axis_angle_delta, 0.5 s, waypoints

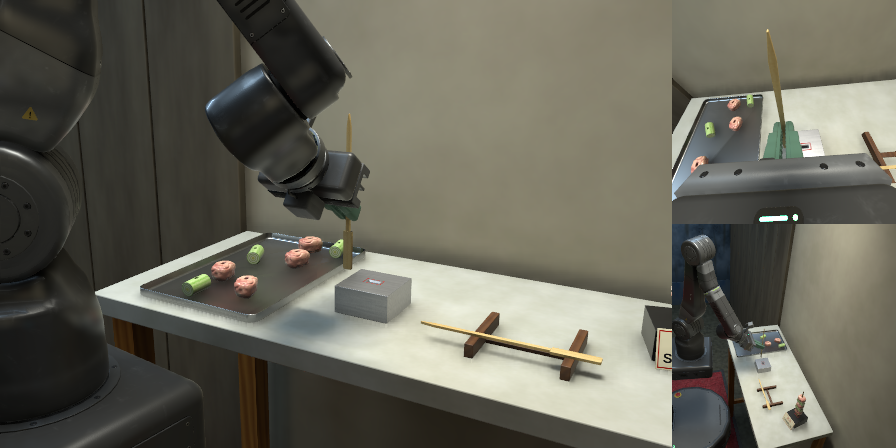R 422 -112 126, 81 10 -58, 12 -99 0, 4. Camera -230 -580 332, 77 57 -27, 60 -80 0

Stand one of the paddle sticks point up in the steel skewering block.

position: 0.6 -3.7 -1.2; gripper: 0.0
